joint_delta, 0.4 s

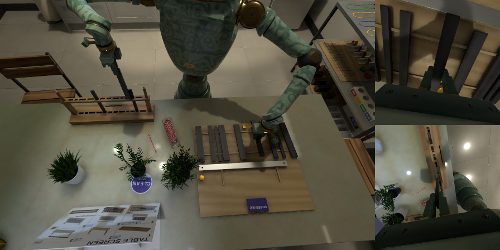R joints 107 58 -97 117 132 -109 -20, 414 -260 370, 3 0 -100, -92 -39 -2, 9. L joints 36 74 -66 93 91 -69 63, 347 477 75, -1 1 -100, 40 -92 -1, 23. Torso joints 401. Base. Camera 899 243 1013, -46 -14 -88, -34 94 2

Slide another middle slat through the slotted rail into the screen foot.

R503502498493514491495491 L500501500502500500501477 B500500500
